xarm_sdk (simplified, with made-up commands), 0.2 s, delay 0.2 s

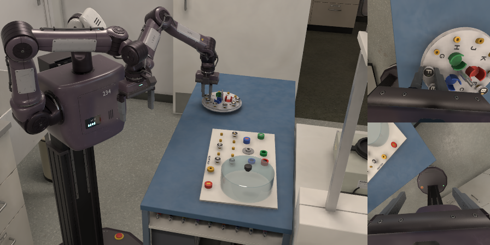R 305 37 1217, 0 0 -100, 0 -100 0, 110. L 16 716 930, 0 0 -100, 85 52 0, 24. Base. Camera 1333 -785 1952, -60 61 -51, 71 71 1
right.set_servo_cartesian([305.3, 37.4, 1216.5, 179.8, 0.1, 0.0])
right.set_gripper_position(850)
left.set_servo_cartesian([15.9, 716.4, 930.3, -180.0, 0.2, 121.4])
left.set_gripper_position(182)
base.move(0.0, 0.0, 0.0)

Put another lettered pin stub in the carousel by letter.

right.set_servo_cartesian([305.3, 37.2, 1216.5, 179.9, 0.2, 0.0])
left.set_servo_cartesian([15.8, 716.4, 928.9, -180.0, 0.2, 121.4])
left.set_gripper_position(298)
base.move(-0.1, 0.0, 0.0)
